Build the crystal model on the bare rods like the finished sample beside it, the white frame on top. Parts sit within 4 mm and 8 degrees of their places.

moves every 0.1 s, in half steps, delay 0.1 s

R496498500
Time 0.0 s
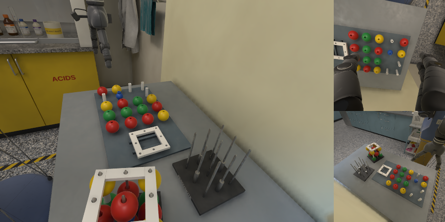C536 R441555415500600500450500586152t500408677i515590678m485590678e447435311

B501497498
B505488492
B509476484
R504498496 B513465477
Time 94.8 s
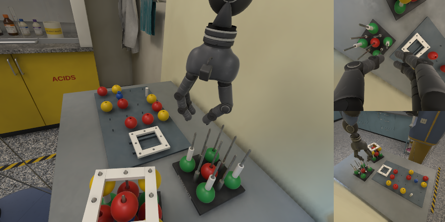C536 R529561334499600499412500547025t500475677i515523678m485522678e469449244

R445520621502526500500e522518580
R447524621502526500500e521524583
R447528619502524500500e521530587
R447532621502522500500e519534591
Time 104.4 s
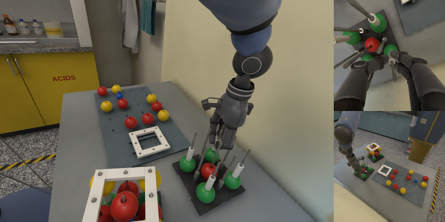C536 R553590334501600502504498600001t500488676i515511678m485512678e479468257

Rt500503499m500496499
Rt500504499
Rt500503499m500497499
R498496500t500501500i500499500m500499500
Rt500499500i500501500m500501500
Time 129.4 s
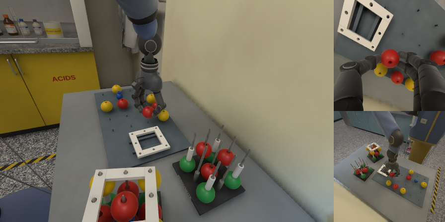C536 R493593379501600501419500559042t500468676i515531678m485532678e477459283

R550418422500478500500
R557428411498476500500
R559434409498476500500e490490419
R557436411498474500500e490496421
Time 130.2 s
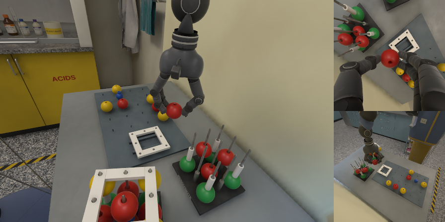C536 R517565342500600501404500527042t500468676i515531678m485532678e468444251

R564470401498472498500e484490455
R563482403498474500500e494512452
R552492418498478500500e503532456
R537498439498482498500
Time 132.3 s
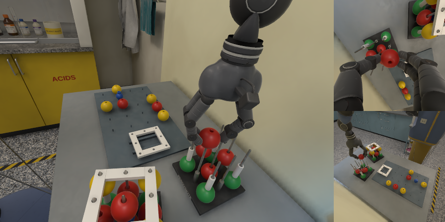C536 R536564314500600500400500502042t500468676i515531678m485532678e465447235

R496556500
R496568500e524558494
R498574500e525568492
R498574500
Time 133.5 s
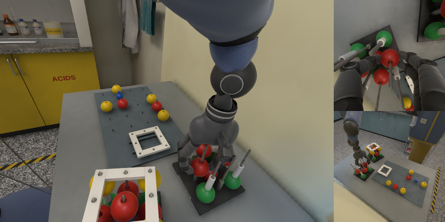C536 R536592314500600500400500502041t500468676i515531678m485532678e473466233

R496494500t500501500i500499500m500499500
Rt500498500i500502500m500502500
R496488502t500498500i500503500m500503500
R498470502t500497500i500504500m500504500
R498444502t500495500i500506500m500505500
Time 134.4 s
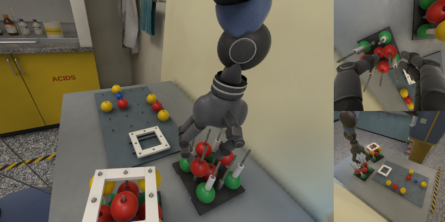C536 R536579314500600500400500502055t500461676i515538678m485538678e469459231

R476432554498490500500
R461478595498480500500
R455516620498476502500
R453536620500476502500e527512584
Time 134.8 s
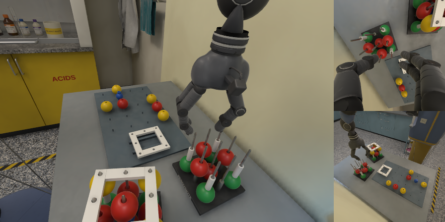C536 R532561325501600500400501495056t500460676i515539678m485539678e468450238

R451546618500478500500e525516584
R451542616502478498500e523518584
R451542618502476500500e521522591
R453542616502476500500
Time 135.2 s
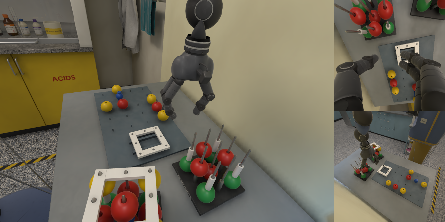C536 R524569346500600499402500481056t500460676i515539678m485539678e473452256

R453546616500476500500
R453544616500478500500
R453544618502478500500e508528602
R453542616502476500500
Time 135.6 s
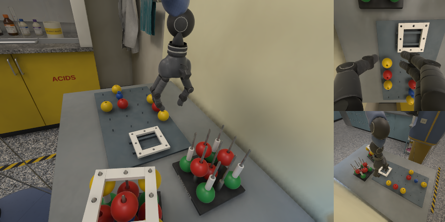C536 R513580374500600499407499462056t500460676i515539678m485539678e476457278

R453542612502476498500
R456538606502480498500
R466530583502484500500
R476518556502490500500
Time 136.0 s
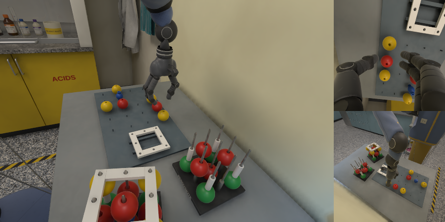C536 R504590398500600500415500447056t500460676i515539678m485539678e476462299

R486510529502494500500e496510530
R493502513
hold
R496498502
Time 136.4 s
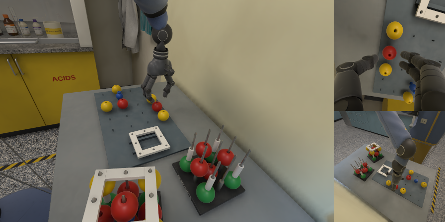C536 R501593406500600500418500443056t500460676i515539678m485539678e475464307

hold
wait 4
R498498500
hold
R498498500
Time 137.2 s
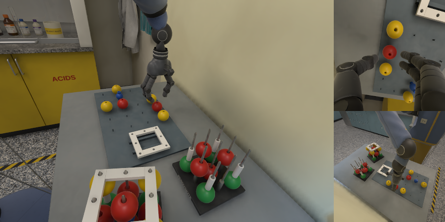C536 R501593406500600501418500443056t500460676i515539678m485539678e475464307

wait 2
R498514500498498498500
R500532500
R500546502
R500548500
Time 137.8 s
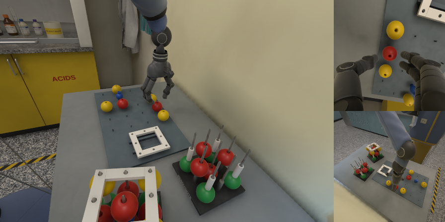C536 R501596406500600500418500442056t500460676i515539678m485539678e475466308

R498542500
R498526500
R496512502
hold
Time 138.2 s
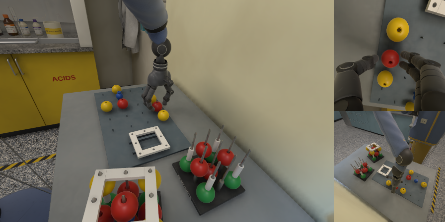C536 R501605406500600499418500442056t500460676i515539678m485539678e477472309

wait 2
R498498500
Rt500504500i500496500m500496500
Rt500512500i500488500m500488500
Ri500488500m500488500
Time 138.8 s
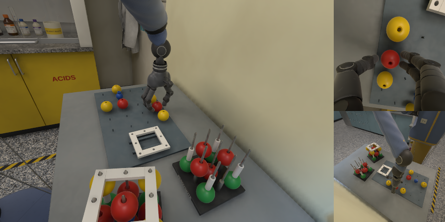C536 R501606406500600500418500442055t500461676i515538678m485538678e477472309

Rt500499500i500500499m500500499
Rt500501499i500501499m500499499
Rt500506497i500499498m500496498
R498494500t500508498i500495499m500494499
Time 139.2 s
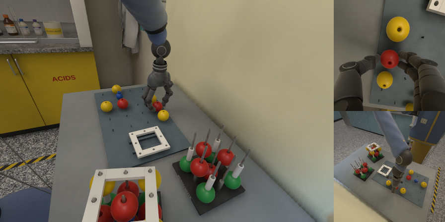C536 R501606406500600500418500442045t500465677i515531678m485533678e477472309

R496478500
R498458500t500508498i500494499m500491498
R501432492500498500500i500494499
R510414477500494500500e490446475
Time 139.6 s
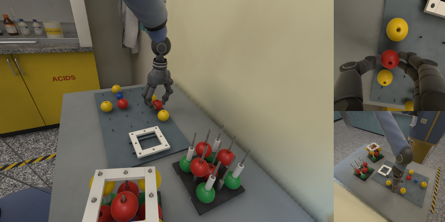C536 R501602406500600500418500442042t500468676i515530677m485533678e476470308

R526412448500486500500
R540424421500478500500
R548436402500472502500
R552444396498470502500
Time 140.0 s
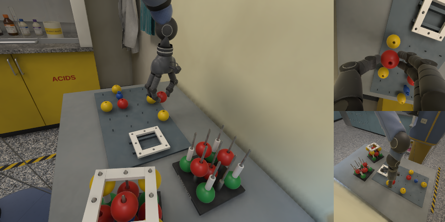C536 R507585395501600500424501435041t500468676i515530677m485532678e475458297

R554448395498470500500e490460429
R552450398498470500500e488462429
R550448398498470500500e496486420
R552448396498472500500e498498420
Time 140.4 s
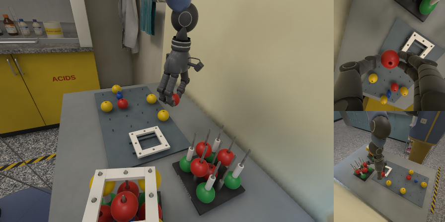C536 R517576376500600500438500421041t500468676i515530677m485532678e473448280

R554450393500472500500e492488426
R554454395500470500500
R552458396498470500500
R554466393498470498500
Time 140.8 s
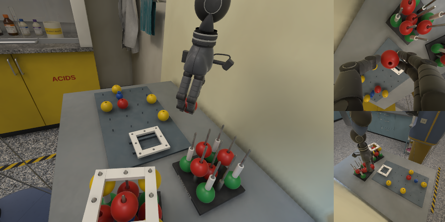C536 R530565351500600501459501409041t500468676i515530677m485532678e471445262

R556474391498468498500e495512440
R555484387498468500500
R555494389498470500500
R550496402500472500500
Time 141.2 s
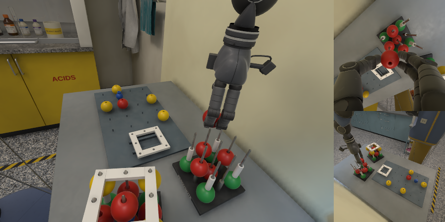C536 R542560327499600500481500402041t500468676i515530677m485532678e468445249

R536498425500478498500
R524498450498484498500e503516484
R512498473e509524493
R505498490498496500500e510524497
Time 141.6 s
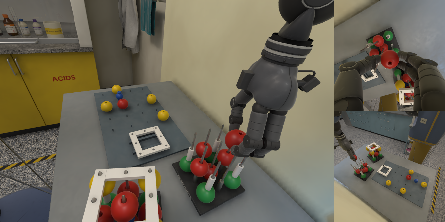C536 R551560310500600501498501400041t500468676i515530677m485532678e467446242

R500498496
hold
hold
hold
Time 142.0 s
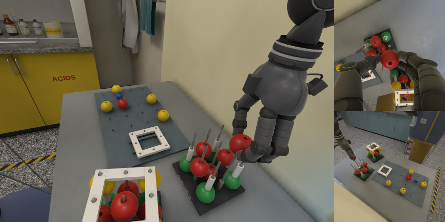C536 R552561308499600500500500400041t500468676i515530677m485532678e468448241

hold
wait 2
R496496502
R496496504
hold
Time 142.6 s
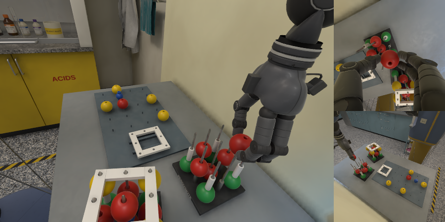C536 R552561308499600500500500400041t500468676i515530677m485532678e468448241

hold
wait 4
R498506500502496498500
R498518500502492498500
R498526500
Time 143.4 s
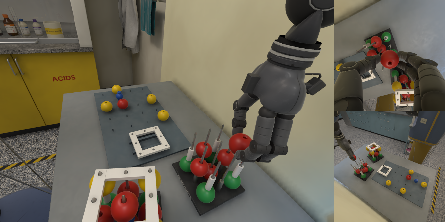C536 R552561309500600500501500400041t500468676i515530677m485532678e468448240

R498532502
R496550502
R494570500e522556494
R496580500e525574490
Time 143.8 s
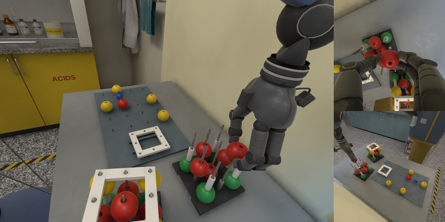C536 R552569309500600501503501400041t500468676i515530677m485533678e470452240

R498580500
R496564500
R496542502
R496518502500500498500
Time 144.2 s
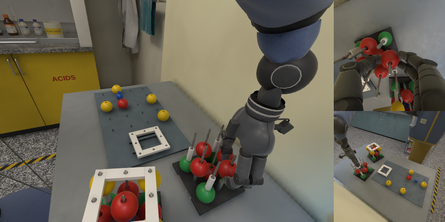C536 R552586308500600500503500400041t500468676i515530677m485532678e473464238

hold
hold
hold
Rt500504499i500497499m500495499
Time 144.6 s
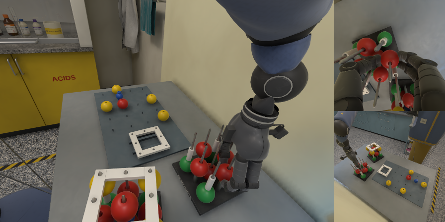C536 R552589308501600500503500400041t500468676i515530677m485532678e474466238

R496494500t500501500i500499500m500499500
Rt500498500i500502500m500502500
R496488500m500502500
R498466500
R498440502t500499500i500502500
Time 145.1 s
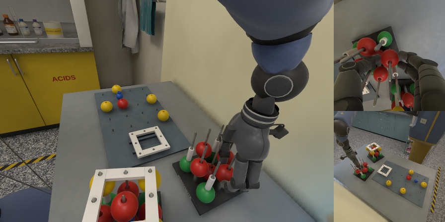C536 R552588308500600500503500400044t500466676i515531677m485534678e474465238

R496410502i500503500
R492390505t500498501
R480388522498502500500i500502501
R461402543496504498500
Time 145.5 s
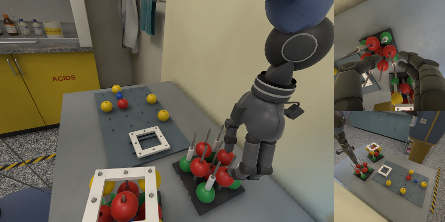C536 R552572309501600501503501400047t500465676i515534677m485535678e471457237

R436436573496504498500e493460533
R415470595494506496500
R404494606494508496500
R404502608494508494500
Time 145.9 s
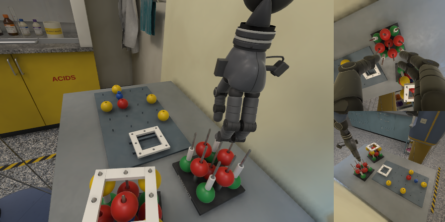C536 R540558322503600498500498400049t500463677i515535678m485535678e468448242

R406508606494508494500e505482570
R406514606496506496500e499464586
R406520606496506496500e501476590
R406528602496508496500e509498590
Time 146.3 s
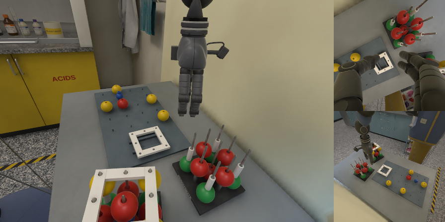C536 R521560344507599493494493400049t500463677i515535678m485535678e468443256

R408536602496508494500
R412538599496508494500
R410540599496506496500
R410540601496506496500e503522612
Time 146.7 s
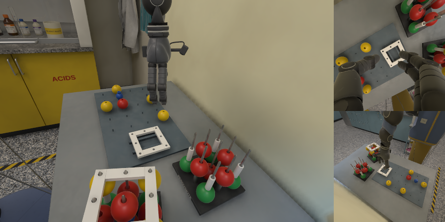C536 R502567365511599488488490401049t500463677i515535678m485535678e470443276

R408540602496506494500e495520619
R408540602496508494500e491526621
R410540601496508494500e488530623
R412542601496506494500e482534626
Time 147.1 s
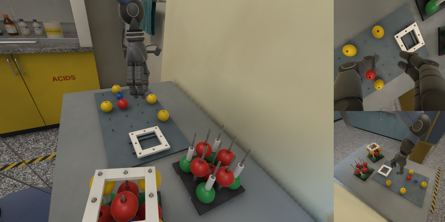C536 R483576386514598484482486402049t500463677i515535678m485535678e469446301

R410542599495506492500e474536628
R410540599497506492500e466538627
R411538597498506494500e460538624
R417538593498506494500e453538618
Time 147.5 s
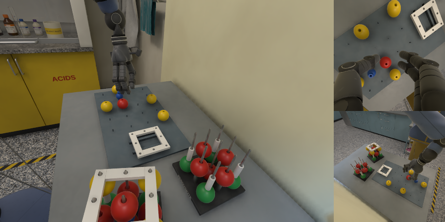C536 R465585407518596480477484404049t500463677i515535678m485535678e463453329

R433530571498506496500e450516598
R454518550498504496500e450494572
R476506526e463484543
R487502511e477484520
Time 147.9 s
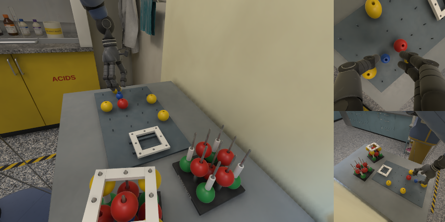C536 R451592423520595476472482406049t500463677i515535678m485535678e452456350

Re485482509
R498498500e489486507
Re494492502
hold
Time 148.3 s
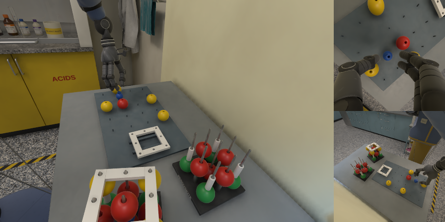C536 R450593425520595477472483406049t500463677i515535678m485535678e448452354

hold
hold
hold
hold
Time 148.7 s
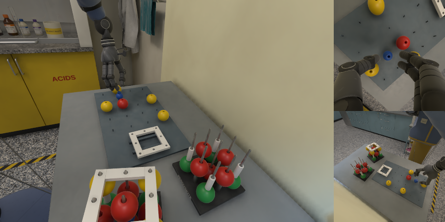C536 R450593425520595477472483405049t500463677i515535678m485535678e448451354

hold
R498498498
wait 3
R500516500t500502500i500499500m500499500
R502534498t500505499i500496499m500497500
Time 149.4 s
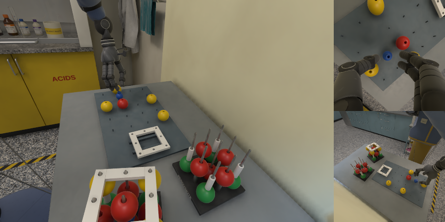C536 R450593424520595477472483405049t500463677i515535678m485535678e448451354

R500548498t500501500i500499500m500499500
R498550500t500505499i500496499m500496499
R498542500t500501500i500498500m500498500
R498530500t500503500m500498500
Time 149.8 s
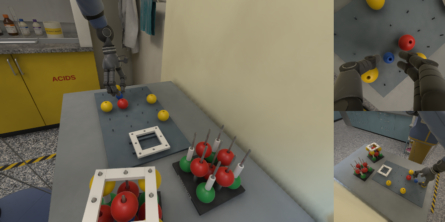C536 R450602424520595476472482406044t500467676i515533678m485533678e449458356

R498514500t500499500i500501500m500501500
Ri500500501m500500501
hold
Ri500499500
Rt500503501i500495500m500496500
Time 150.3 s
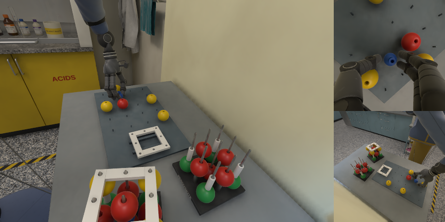C536 R450606424520595477472483405042t500467676i515532679m485531678e450461357

Rt500511501i500487500m500487500
Rt500511501m500487500
Rt500502499i500498499m500498499
Rt500503498i500498498m500498498
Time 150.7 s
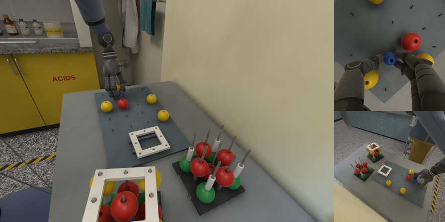C536 R450606424520595477472483405027t500474678i515523679m485523679e450461357

Rt500508496i500496497m500496497
R498494500t500510497i500493498m500493498
R498480500
R498460498m500493498
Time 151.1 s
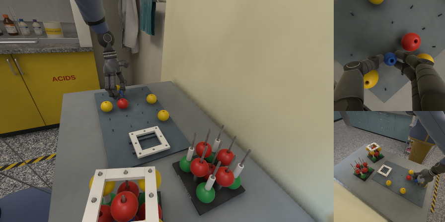C536 R450606424520595477472483405025t500475676i515523678m485523678e450461357

R505434490i500493498
R518416476e499440462
R544422448500498500500
R566440427
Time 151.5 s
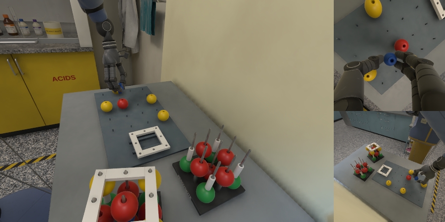C536 R453592421521595477473483405025t500475676i515523678m485523678e450452351

R581460411500498500500
R587470407500496500500
R585472407e531474409
R583470407498498500500e525474412
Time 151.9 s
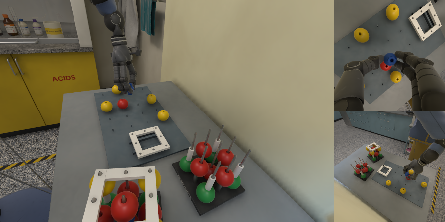C536 R471584402521595478475484405025t500475676i515523678m485523678e457443332

R581470407498498500500e521478414
R583470409498496500500e521482412
R583472409e519484412
R585470409500498498500e515484415
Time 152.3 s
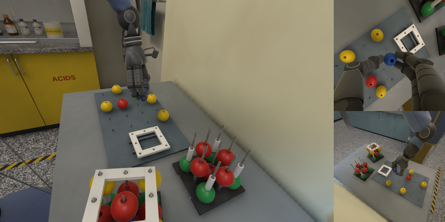C536 R489579383521595478477483404025t500475676i515523678m485523678e461437312

R583472409500496498500e512488417
R583470407e510492419
R583470409
R583470409500498500500e521518408
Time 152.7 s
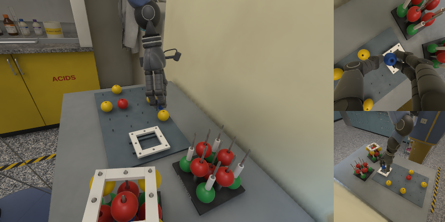C536 R507573363522595479479483404025t500475676i515523678m485523678e463433293

R583472409498496500500e521526408
R583472407498496498500e512516421
R581472409e501502434
R581470411500498498500e501506436
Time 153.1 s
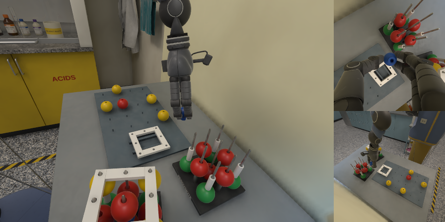C536 R525568343522595479481483403025t500476676i515523678m485523678e466435274

R579470413500496498500e510528427
R574472418e513532435
R557480435
R537484457498498498500
